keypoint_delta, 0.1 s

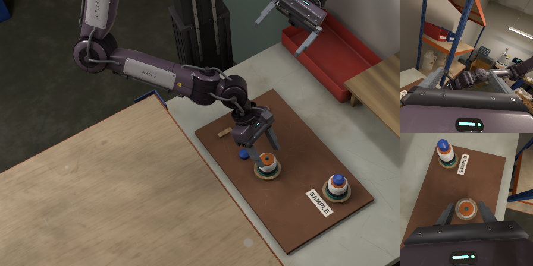R 47 1336 879, 37 86 -35, -64 -4 -77, 60. L 86 1051 1025, -63 7 -78, -75 -31 58, 110. Base. Camera 1429, -8 81 58, 100 10 0

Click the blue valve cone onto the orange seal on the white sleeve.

R501498499499500501499500500 L500500500
